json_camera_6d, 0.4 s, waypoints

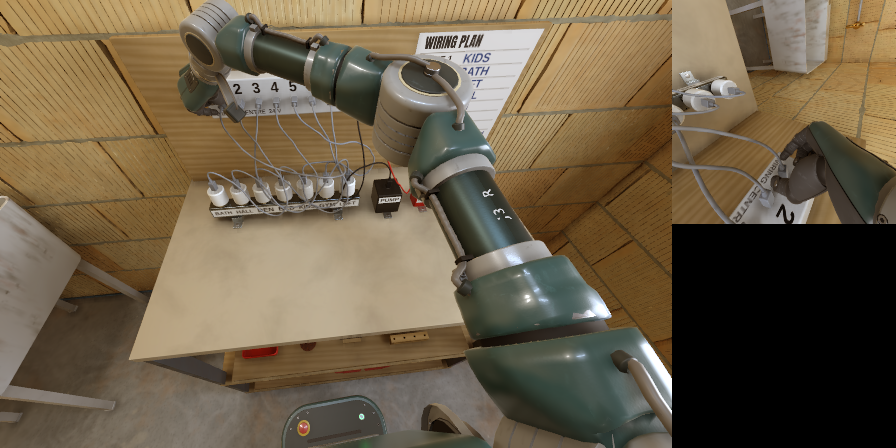R -262 -263 582, 6 -15 99, -95 29 10, 14, tips 14 27 125, 15 67 126, 6 44 73, -10 40 65, -22 39 57. Base. Head -9 52. Camera 582, 0 -61 -79
{"arm": {"position": [-0.262, -0.263, 0.582], "rotation": [0.297, 0.947, 0.124, -0.953, 0.286, 0.101], "gripper": 0.014, "thumb": [0.014, 0.027, 0.125], "index": [0.015, 0.067, 0.126], "middle": [0.006, 0.044, 0.073], "ring": [-0.010, 0.040, 0.065], "little": [-0.022, 0.039, 0.057]}, "base": [0.000, 0.000, 0.000], "head": [-0.152, 0.910]}

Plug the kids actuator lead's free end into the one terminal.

{"arm": {"position": [-0.262, -0.256, 0.562], "rotation": [0.297, 0.947, 0.123, -0.953, 0.286, 0.101], "gripper": 0.014, "thumb": [0.015, 0.027, 0.125], "index": [0.015, 0.067, 0.125], "middle": [0.006, 0.044, 0.075], "ring": [-0.010, 0.040, 0.066], "little": [-0.022, 0.039, 0.059]}, "base": [0.000, 0.000, 0.001], "head": [-0.153, 0.909]}
